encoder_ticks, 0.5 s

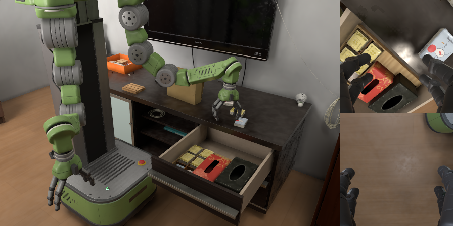R joints 43 -10 18 108 111 158 -21, 318 -415 545, 0 0 -100, 0 100 0, 126, tips 18 -74 147, 18 74 147, -18 74 147, -18 -74 147. L joints 21 9 32 70 125 142 -32, 512 359 566, 0 -1 -100, 72 69 -1, 81, tips 18 48 147, 18 -49 146, -18 -48 147, -18 48 147. Torso joints 434. Base. Camera 1052 -840 1271, -52 71 -47, 80 59 0
2532,1939,2255,3274,3313,3847,1805,126,18,-74,147,18,74,147,-18,74,147,-18,-74,147,2286,2145,2409,2839,3473,3662,1680,81,18,48,147,18,-49,146,-18,-48,147,-18,48,147,434,0,0,2048

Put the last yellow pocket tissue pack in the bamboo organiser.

2532,1939,2255,3274,3313,3847,1805,126,18,-74,147,18,74,147,-18,74,147,-18,-74,147,2445,2275,2407,2665,3535,3572,1252,81,18,49,147,18,-49,146,-18,-49,147,-18,49,147,434,0,0,2048
